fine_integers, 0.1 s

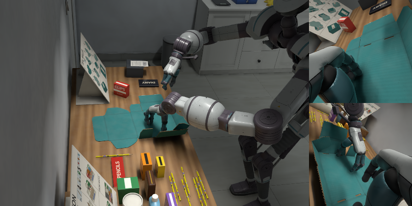R 670 -148 130, 16 11 -98, 69 70 20, 33, tips 24 22 138, 24 95 141, 8 54 93. L 779 51 23, 2 0 -100, -42 91 -1, 85, tips 21 -5 154, 30 -111 154, 6 -110 155. Base. Camera 1208 1431 1147, -23 -79 -56, -97 24 7
66974,-14780,13024,11484,27946,2547,3254,2368,2180,13790,2355,9501,14108,834,5448,9314,77886,5138,2277,-6715,30527,-77,8518,2110,-502,15370,3000,-11072,15450,604,-11048,15478,0,0,0

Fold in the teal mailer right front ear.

66146,-15153,12245,12600,27154,3223,2583,2368,2780,13290,2455,9101,13508,815,5389,9343,77799,5189,-393,-6628,30693,-106,7029,2110,-902,15371,3001,-10872,15450,604,-11348,15578,5,-6,2
